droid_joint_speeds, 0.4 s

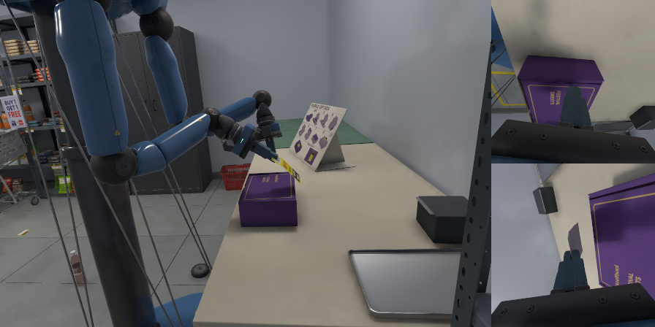R joints -53 -9 114 -47 -76 -31, 440 2 988, 81 -9 -57, -57 6 -82, 0. L joints 7 -1 112 22 -105 -98, 445 176 937, 12 -36 -93, 98 -12 17, 0. Torso joints 766. Base. Camera 412 -836 1222, -7 96 -28, 99 4 -9

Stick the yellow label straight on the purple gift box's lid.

[-0.31, -0.05, 0.04, -0.12, -0.20, 0.20, 1.00, 0.00, 0.00, 0.00, 0.00, 0.00, 0.00, 1.00, 0.000, 0.000, 0.000, 0.000]
